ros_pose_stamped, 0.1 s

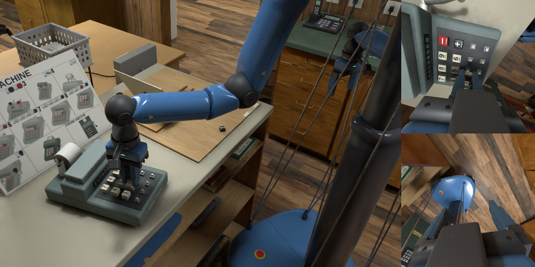R 210 -214 945, 0 0 -100, 0 -100 0, 94. L 114 651 939, 0 0 -100, -72 -69 0, 18. Base. Camera -570 818 1636, 69 -38 -62, -46 -89 3
right_pose: {position: {x: 0.2097, y: -0.2139, z: 0.9448}, orientation: {x: 1.000, y: 0.001, z: 0.000, w: 0.001}}
right_gripper: {position: 0.0940}
left_pose: {position: {x: 0.1144, y: 0.6512, z: 0.9386}, orientation: {x: 0.919, y: -0.394, z: 0.001, w: 0.002}}
left_gripper: {position: 0.0183}
base: {forward: 0.0000, left: 0.0000, turn_left: 0.000}

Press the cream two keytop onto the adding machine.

right_pose: {position: {x: 0.2101, y: -0.2145, z: 0.9444}, orientation: {x: 1.000, y: 0.001, z: 0.000, w: 0.001}}
left_pose: {position: {x: 0.1142, y: 0.6522, z: 0.9306}, orientation: {x: 0.918, y: -0.397, z: -0.001, w: 0.001}}
left_gripper: {position: 0.0004}
base: {forward: 0.0000, left: -0.0001, turn_left: 0.000}
